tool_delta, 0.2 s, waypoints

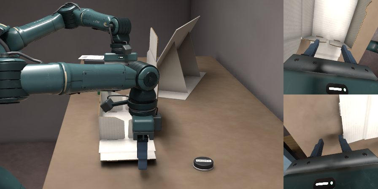R 0 457 894, -1 100 -1, -6 1 100, 50. L -70 413 1332, 1 98 -19, -100 0 -7, 73. Base. Camera 500, 0 31 95, 100 0 0

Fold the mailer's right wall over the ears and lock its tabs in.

R499514515478500500505 L496501516500499500501 B500500500
